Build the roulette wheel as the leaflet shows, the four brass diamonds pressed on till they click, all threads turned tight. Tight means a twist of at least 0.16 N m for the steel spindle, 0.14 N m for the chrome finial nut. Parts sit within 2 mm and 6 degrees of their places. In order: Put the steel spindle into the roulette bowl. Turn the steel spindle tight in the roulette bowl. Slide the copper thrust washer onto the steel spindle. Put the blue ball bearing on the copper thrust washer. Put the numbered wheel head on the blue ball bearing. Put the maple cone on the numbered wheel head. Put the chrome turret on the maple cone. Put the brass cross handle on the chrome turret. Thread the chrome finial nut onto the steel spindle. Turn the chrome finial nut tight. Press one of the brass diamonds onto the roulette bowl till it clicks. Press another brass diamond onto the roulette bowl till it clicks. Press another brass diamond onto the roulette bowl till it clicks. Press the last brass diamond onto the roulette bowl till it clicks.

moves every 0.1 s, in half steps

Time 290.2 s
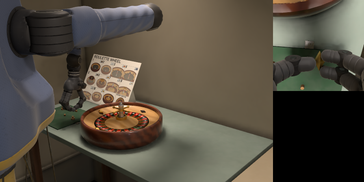C518 R415656663492599492435489424007t500484658i515513660m485513660e513536625

R581434448e576452437
R583436448496502500500e577450431
R583436448e574458427
R585438446498502500500e577464417
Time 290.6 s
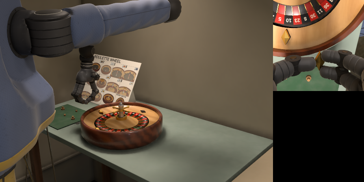C518 R433642651492599491435488425007t500484658i515513660m485513660e531526609

R588442444498504498500e578470411
R590452443e572480408
R592460441498502500500e569482400
R596472439498502500500e568488392
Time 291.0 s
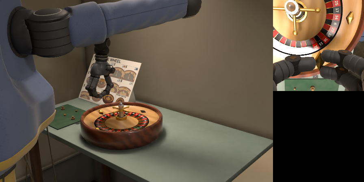C518 R454632639491599492433488427007t500484658i515513660m485513660e547520588

R598484440498502500500
R596502439498504498500
R596516439e552514392
R592530441498502498500e538488402
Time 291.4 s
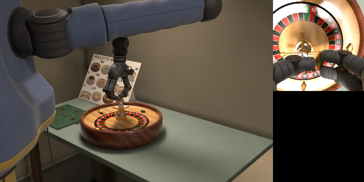C518 R473632627491599492432488428007t500484658i515513660m485513660e560521563

R588542444e534482405
R581554448500502500500e527508413
R574560453
R559552463500502498500
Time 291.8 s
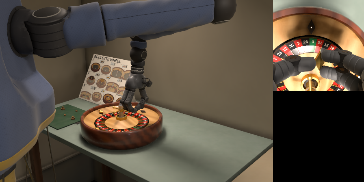C518 R495644615491599492431487429007t500484658i515513660m485513660e567522544

R540540473e511534457
R518520486e507526473
hold
hold
